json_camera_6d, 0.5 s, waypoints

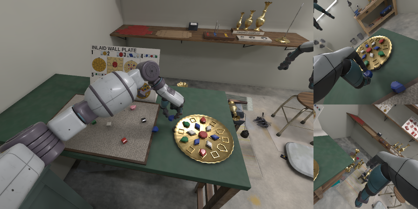R 552 -118 568, 0 74 67, -11 -67 74, 119, tips 21 -13 152, 30 130 154, 6 130 155. L 75 53 709, 3 71 70, -97 -14 18, 9, tips 21 -36 153, 24 -76 155, 9 -55 79. Base. Camera 1433, 0 -74 -67
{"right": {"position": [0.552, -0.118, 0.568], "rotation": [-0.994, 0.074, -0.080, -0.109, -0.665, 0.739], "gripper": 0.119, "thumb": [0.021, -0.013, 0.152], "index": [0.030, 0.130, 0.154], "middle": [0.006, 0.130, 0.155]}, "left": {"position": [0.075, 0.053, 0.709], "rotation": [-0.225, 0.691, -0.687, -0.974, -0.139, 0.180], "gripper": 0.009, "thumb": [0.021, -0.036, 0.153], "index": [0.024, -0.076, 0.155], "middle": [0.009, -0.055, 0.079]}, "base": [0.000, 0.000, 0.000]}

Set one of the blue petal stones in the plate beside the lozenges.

{"right": {"position": [0.553, -0.118, 0.567], "rotation": [-0.994, 0.073, -0.080, -0.109, -0.667, 0.738], "gripper": 0.119, "thumb": [0.021, -0.013, 0.152], "index": [0.030, 0.130, 0.154], "middle": [0.006, 0.130, 0.155]}, "left": {"position": [0.203, 0.070, 0.688], "rotation": [-0.519, 0.614, -0.594, -0.854, -0.342, 0.393], "gripper": 0.000, "thumb": [0.024, -0.048, 0.150], "index": [0.025, -0.066, 0.152], "middle": [0.009, -0.055, 0.079]}, "base": [0.000, 0.000, 0.000]}
